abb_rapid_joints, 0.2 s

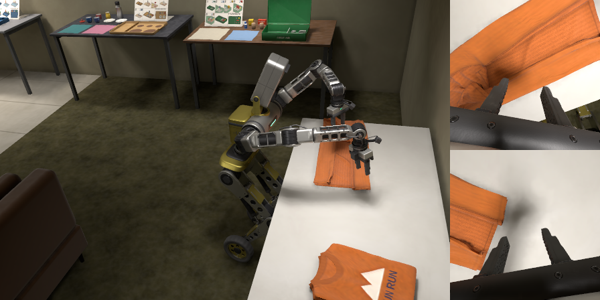R joints 117 14 -121 43 122 -83 -26, 626 -170 962, 19 4 -98, 75 -65 12, 55. L joints 133 31 -112 97 121 -87 29, 433 127 990, 10 2 -99, -50 -87 -7, 55. Torso joints 259. Base. Camera 821 -1704 2133, -42 70 -57, 88 46 -9
T_ROB_R: MoveAbsJ [116.8,13.8,-121.0,43.2,122.2,-82.8,-26.2], vmax, fine, tool0;
T_ROB_R: g_MoveTo 54.8;
T_ROB_L: MoveAbsJ [133.3,31.1,-111.5,97.0,120.5,-87.4,28.9], vmax, fine, tool0;
T_ROB_L: g_MoveTo 54.9;
Set_torso [258.9];
Set_base [0.0,0.0,0.0];

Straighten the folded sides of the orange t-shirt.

T_ROB_R: MoveAbsJ [116.5,13.8,-122.0,46.8,122.1,-78.9,-16.8], vmax, fine, tool0;
T_ROB_L: MoveAbsJ [132.0,24.8,-112.0,97.0,121.0,-82.6,40.4], vmax, fine, tool0;
Set_torso [259.8];
